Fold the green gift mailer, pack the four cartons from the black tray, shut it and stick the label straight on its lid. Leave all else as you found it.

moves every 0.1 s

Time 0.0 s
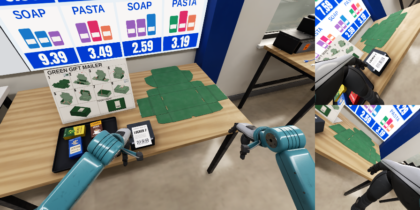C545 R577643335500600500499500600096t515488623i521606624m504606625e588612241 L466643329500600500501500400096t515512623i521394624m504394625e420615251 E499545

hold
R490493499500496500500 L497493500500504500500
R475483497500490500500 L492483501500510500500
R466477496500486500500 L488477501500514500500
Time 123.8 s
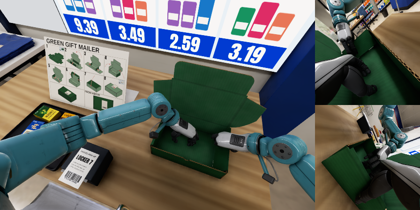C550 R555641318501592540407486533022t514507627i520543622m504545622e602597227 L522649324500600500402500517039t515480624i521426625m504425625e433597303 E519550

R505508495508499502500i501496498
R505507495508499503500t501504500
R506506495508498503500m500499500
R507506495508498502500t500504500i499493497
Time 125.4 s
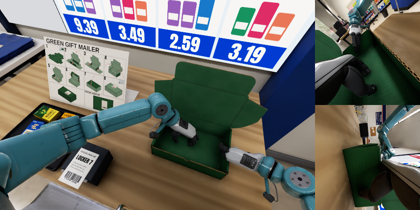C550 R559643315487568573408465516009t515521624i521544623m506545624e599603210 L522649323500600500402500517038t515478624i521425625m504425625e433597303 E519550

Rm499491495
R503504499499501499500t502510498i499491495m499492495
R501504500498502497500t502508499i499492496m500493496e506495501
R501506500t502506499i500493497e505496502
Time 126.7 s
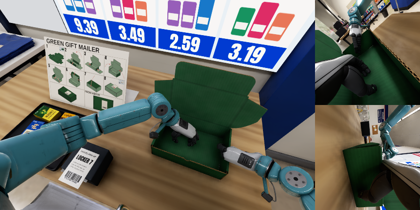C550 R558644315491570571407468519008t514519624i521542623m506543623e601601211 L522649324500600500402500517038t515478624i521425625m504425625e434598303 E519550

Rt506529492i497484490m500489493
Rm501490494
Rm501490493
Rt506526493i497484491
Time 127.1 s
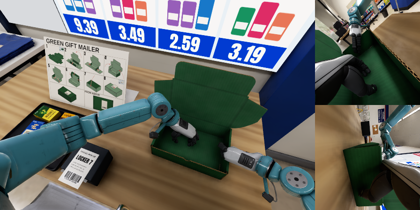C550 R558644315491570571407469520005t514522624i520541622m505543623e601601210 L522649323500600500402500517038t515478624i521425625m504426625e433597303 E519550

Rt506525493
hold
hold
R502503499502499503500
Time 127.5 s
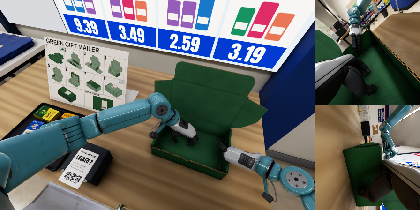C550 R558644315491570571407468519005t514521624i521541622m505542623e601601210 L522649323500600500402500517038t515478624i521425625m504425625e433597303 E519550

R502505499503499505500
R501507500502500504500
R500510500
R500512500m501489492
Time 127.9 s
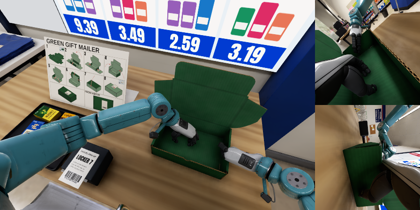C550 R558644315489568572409464520005t514521624i520541622m505542623e599602210 L522649324500600500402500517038t515478624i521425625m504425625e434598304 E519550

R500513500t504528492m501493496
R500513500500498497500
R499513500499498494500
hold
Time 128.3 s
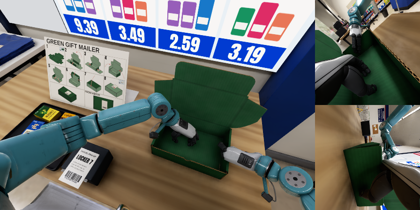C550 R558645315492570570407470520005t513522623i520541622m504543623e601601211 L522649324500600500401500517038t515478624i521425625m504425625e434598304 E519550

R500512500501499498500
hold
hold
hold
R499514500500499496500
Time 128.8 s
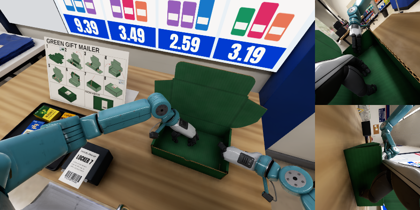C550 R559644315492571570407470520005t513522623i521541622m504543623e601601212 L522649324500600500402500517038t515478624i521425625m504425625e434598304 E519550

R498515501499499492500
R498516500498499491500e504497506
R499515500498499491500e503497506
R499515500498499491500e500500505
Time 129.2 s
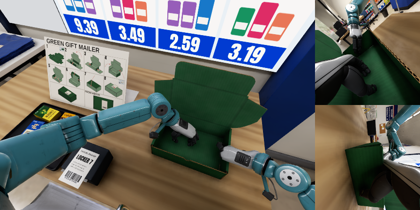C550 R558645315500574567404482520004t513523623i521541622m504542623e604598215 L522649324500600501401500517038t515478624i521425625m504425625e434598304 E519550

R499514500498500491500e498502504
R500514500498500494500
R500513500500499499500
R500512499503499507500
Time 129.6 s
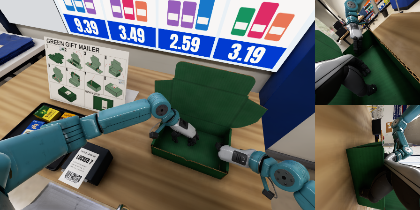C550 R558646315506575566403490521004t513522623i521541622m504541623e605597216 L522649324500600501402500517038t515478624i521425625m504425625e434598304 E519550

R501512499505500514500
R502512499505500515500
R502512499505498513500
R501512499505497508500
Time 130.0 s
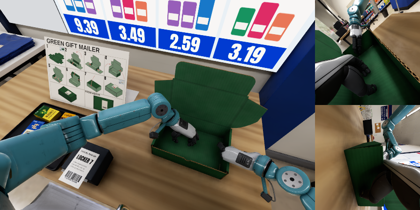C550 R558645315494571570407471522004t511521623i520540622m504542623e605598213 L522649324500600501401500517038t515478624i521425625m504425625e434598304 E519550

hold
R500514500498497497500
R499515500494498493500
R499516499493500493500
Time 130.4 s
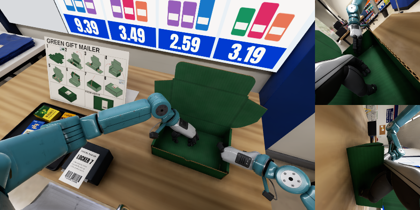C550 R559645316500572570403483518004t514523623i521542623m504542623e608594216 L522649324500600501402500517038t515478624i521425625m504425625e434598304 E519550

R498515500494502494500
R498514500498501495500
R499512499
R499509499
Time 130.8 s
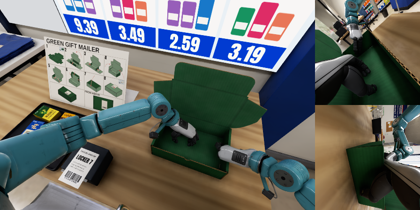C550 R559646315507575565403491522003t513524623i521543623m504543624e607595218 L522649324500600500402500517038t515479624i521426625m504425625e433598304 E519550

R499506499
R499503499
R499501500
R499501500
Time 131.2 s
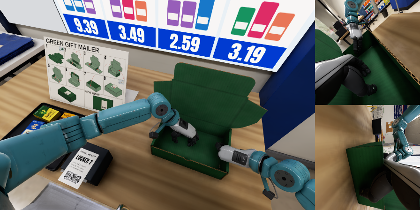C550 R558645315507575565403491521004t514524623i521543623m504543624e607595217 L522649323500600500402500517038t516479624i521426625m504426625e433597303 E519550

hold
hold
R499506499502499507500
R501512498505500513500
R502514498503500508500i497485491m501494496
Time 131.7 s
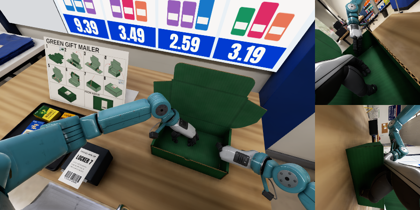C550 R558646315500573568404480521004t512522623i521541622m504542623e608594216 L522649324500600500402500517038t516479624i521426625m504425625e433598303 E519550

R502514498499499498500
R501515498497498493500
R500515498497499493500
R500514499499498495500
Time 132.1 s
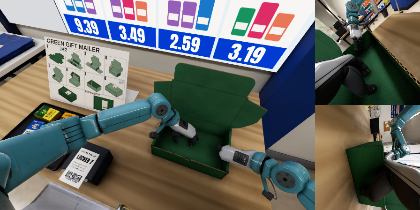C550 R559646315506575566403488523003t512525623i521543623m505543624e609593218 L522649324500600500402500517038t515478624i521425625m504425625e434598304 E519550

hold
R500513498502499504500
R501513498504499510500e499502494
R502513498505499513500e490512488
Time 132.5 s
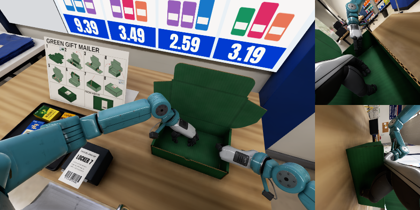C550 R559646315501574567404482522004t512523623i521542623m505543624e609592218 L522649324500600500402500517038t516479624i521426625m504425625e434598304 E519550

R502513498506499513500e481520484
R502513498505499511500
R502514498502499509500
R501515498499499505500
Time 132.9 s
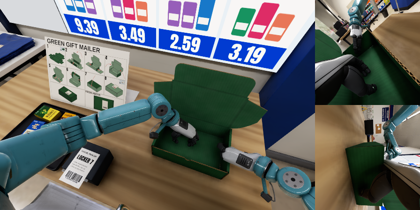C550 R559645316496568573405474520005t515522623i521541622m505543624e609594215 L523649324500600500402500517037t516477624i521425625m504425625e434598303 E519550

R500517498495499500500
R499518498491500497500
R497518497490502495500
R498517497493504497500e496505504
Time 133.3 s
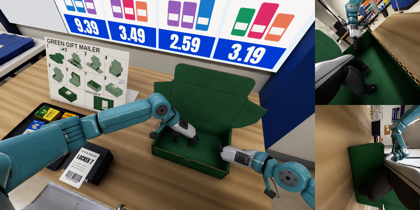C550 R560646316506574567402490520003t516526623i521544624m505544624e612589221 L522649324500600500401500517037t516477624i521425625m504425625e434598304 E519550

R497515497498502500500e498504500
R498512496
R499509497
R499506497
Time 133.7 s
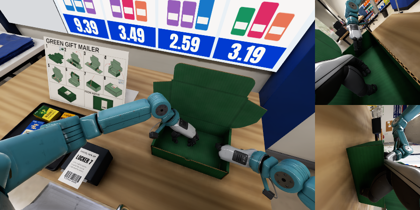C550 R559646315507575566403490522003t514526623i521544623m505544624e612589221 L522649323500600500402500517038t516478624i521426625m504426625e433598303 E519550

R498503497
R498502498500499500500
R498502498
hold
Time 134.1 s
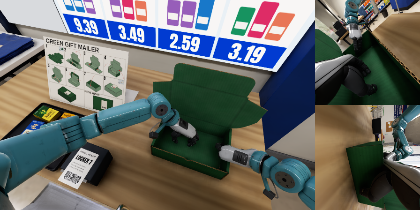C550 R559645315507575565403491522003t514525623i521544623m505544624e612589220 L522649323500600500402500517038t516479624i521426625m504426625e433597303 E519550

hold
R498505497502498505500e501498498
R499509496503498509500e500500496
R501513496503500510500e496506493
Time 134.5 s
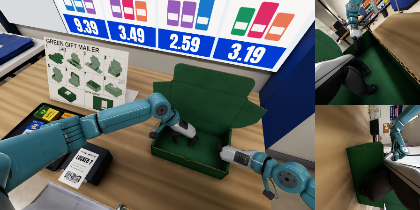C550 R559646315502574568404483521004t514524623i521543623m505543624e612588220 L522649323500600500402500517038t516478624i521426625m504426625e433598303 E519550

R500514497501499504500e500500502
R500514497499498497500e507488513
R499515496497498495500e504491512
R499515496495501496500e497505502
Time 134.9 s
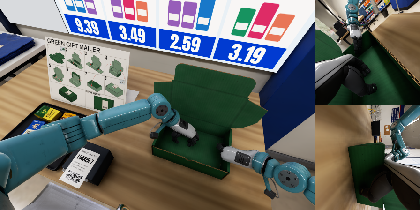C550 R561646316504573568402489518003t516526623i521545624m505544625e617581227 L523649324501600500401501517036t516476624i521425625m504425625e435598304 E519550

R497515495496503499500e495511496
Re499502501
R494512494503497503500
R497513496504499506500e507480518
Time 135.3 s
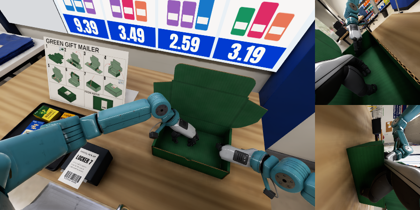C550 R560646316506575566403489521003t513525623i521543623m505544624e616581226 L522649323500600500402500517037t516478624i521426625m504426625e433598303 E519550

R499512496504500508500e508472527
R499512495504499509500e504476526
R499512495505498510500
R499512495506497511500
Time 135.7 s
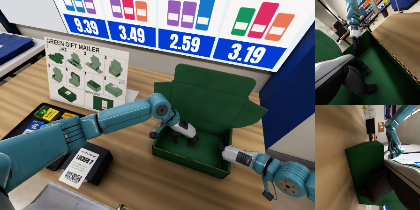C550 R560646316498573569406476522004t512524623i521542622m505543624e619571235 L522649324500600500402500517037t516478624i521426625m504426625e434598303 E519550

R499512496506497510500
R499513496
R499513497502497499500
R499514497500497492500
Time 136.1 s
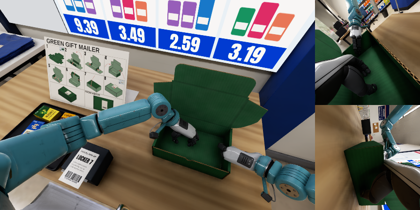C550 R559646315495572569407471523004t510522623i520540622m505543624e619570236 L522649323500600500402500517037t516478624i521426625m504426625e434598303 E519550

R499514498499497490500
R497514497499497490500
R496513497499497490500
R499513497498498492500e489532477
